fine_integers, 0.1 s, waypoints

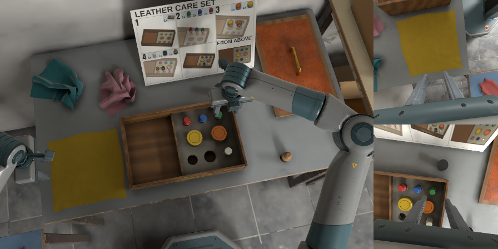R 641 -159 115, -1 0 -100, 0 -100 0, 55. L 539 446 129, 0 0 -100, -100 0 0, 45. Base. Camera 265 48 1264, 29 -6 -95, -17 -99 1
64095,-15878,11451,-31409,16,87,5537,53941,44552,12867,22180,-22236,36,4458,0,0,0

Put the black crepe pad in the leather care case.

73926,-16730,11133,-31416,5,14,5937,53914,44513,12870,22262,-22175,10,4458,-2,0,0
